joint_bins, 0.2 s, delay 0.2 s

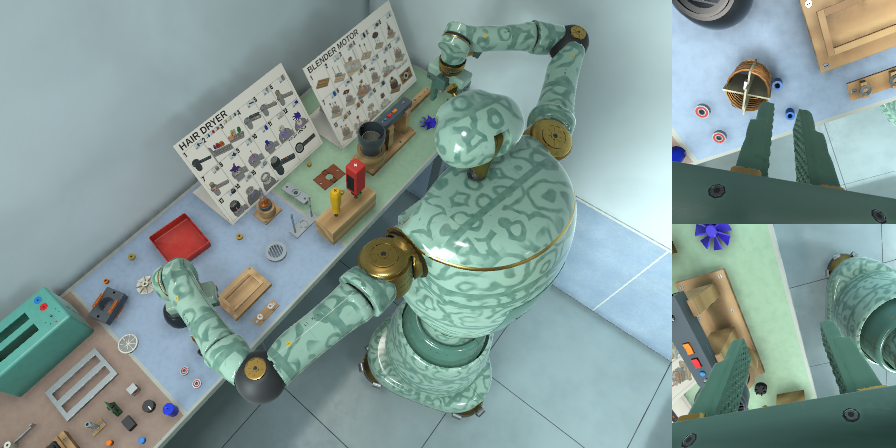R joints 117 65 -95 124 -117 117 -79, 399 -283 1046, 0 0 -100, -99 -14 0, 58. L joints 88 98 -86 98 122 -101 7, 346 580 940, -1 -1 -100, -41 -91 1, 18. Torso joints 296. Base. Camera -185 541 2029, 41 -29 -86, -63 -78 -4

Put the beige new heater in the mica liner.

128 128 128 128 128 128 128 134 123 126 121 118 123 143 114 41 128 128 128 128
